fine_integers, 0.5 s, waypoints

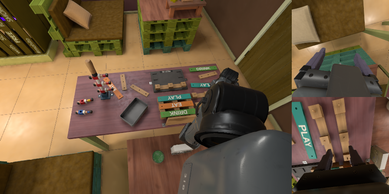R -77 -605 87, 1 0 -100, -46 89 0, 52. L 608 250 111, 0 0 -100, 0 -100 0, 94. Base. Head -71 60. Camera 182 -63 828, 16 -47 -87, -94 -33 0
-7708,-60498,8743,-7499,30426,-45,5241,60833,25007,11100,31407,-1,5,9400,0,0,0,-12350,10545

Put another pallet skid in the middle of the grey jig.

-11068,-59976,7143,-7530,30507,-51,5241,60834,24977,11037,31405,-10,7,9400,34,-59,2,-12345,10547
